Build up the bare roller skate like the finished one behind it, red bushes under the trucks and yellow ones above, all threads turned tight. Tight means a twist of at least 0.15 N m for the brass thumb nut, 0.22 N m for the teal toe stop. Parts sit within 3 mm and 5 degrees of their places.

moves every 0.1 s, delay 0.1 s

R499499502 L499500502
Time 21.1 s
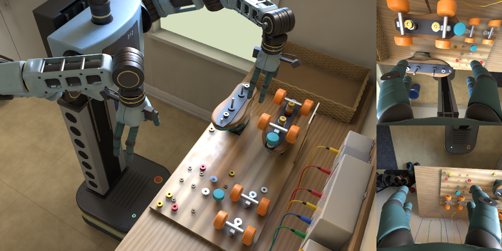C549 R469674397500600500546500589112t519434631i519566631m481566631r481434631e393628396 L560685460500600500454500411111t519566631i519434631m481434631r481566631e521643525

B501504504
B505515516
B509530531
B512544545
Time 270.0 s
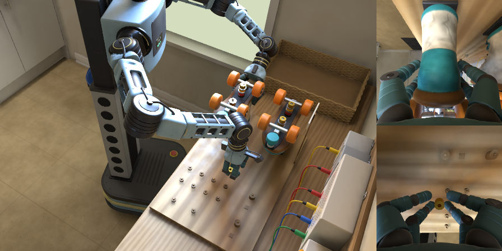C549 R543752425508600495449500414022t519481609i519519609m481517634r481483633e471670411 L558740504458557430586500449066t519541631i519459631m481458631r481542631e538697605

R494431511500471501500 Li501543487m501543487r502458488
R497440525500459501500 Li501543487m501543487r502458488
R498450535500450501500e504487502 Li501543487m501543487r502458488
R498458539500445501500e509487503 Li501543487m501543487r502458488
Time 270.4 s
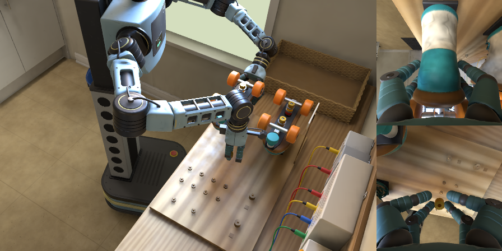C549 R542731427509600497473500404022t519481609i519519609m481517634r481483633e463667410 L558740504458557430586500449066t519541631i519459631m481458631r481542631e538697605

R498463541500443501500e512486504 Li501543487m501543487r502458488
R497467541500442501500e512486504 Li501543487m501543487r502458488
R498470541500442500500 Li501543487m501543487r502458488
R498472542500442500500 Li501543487m501543487r502458488
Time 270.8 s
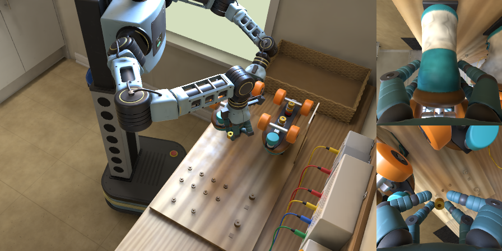C549 R541717442508600503544499410022t519481609i519519609m481517634r481483633e465663411 L558740504458557430586500449066t519541631i519459631m481458631r481542631e538697605

R498474543501442501500 Li501543487m501543487r502458488
R498475544501442501500 Li501543487m501543487r502458488
R498477546501442501500 Li501543487m501543487r502458488
R498479549500443500500e529484515 Li501543487m501543487r502458488
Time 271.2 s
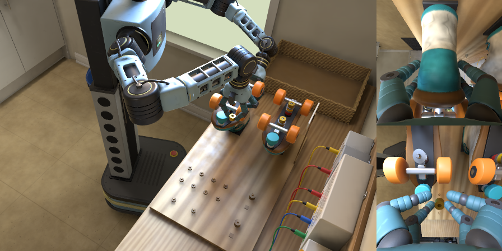C549 R541709454504600507587499451022t519481609i519519609m481517634r481483633e472659413 L558740504458557430586500449066t519541631i519459631m481458631r481542631e538697605

R497484553500445500500e532484518 Li501543487m501543487r502458488
R497490556500448500500e534485521 Li501543487m501543487r502458488
R497501549501456500500 Li501543487m501543487r502458488
R498512535501467500500 Li501543487m501543487r502458488
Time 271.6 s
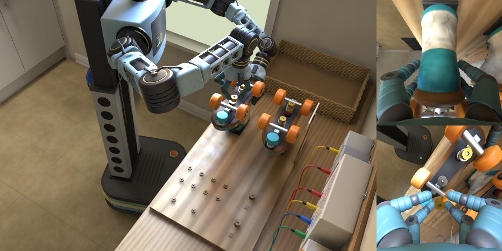C549 R540703474499600507598500521022t519481609i519519609m481517634r481483633e482654418 L558740504458557430586500449066t519541631i519459631m481458631r481542631e538697605

R498517519501480500500 Li501543487m501543487r502458488
R498516508 Li501543487m501543487r502458488
R498510503 Li501543487m501543487r502458488
Li501543487m501543487r502458488
